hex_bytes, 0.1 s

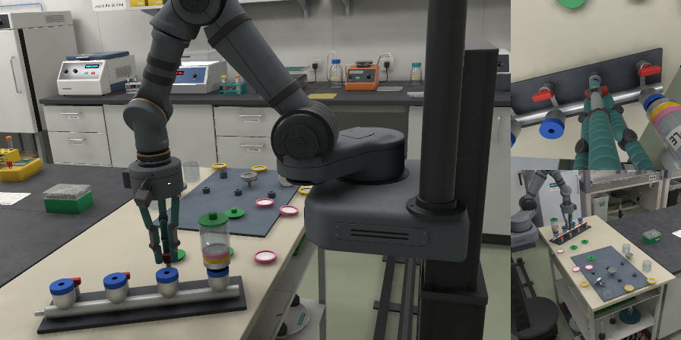R -210 471 914, 0 100 0, 80 0 60, 19. Base. Camera 564, -2 31 95, 100 6 0

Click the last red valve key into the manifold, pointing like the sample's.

8017FD804800800800EB4800800800
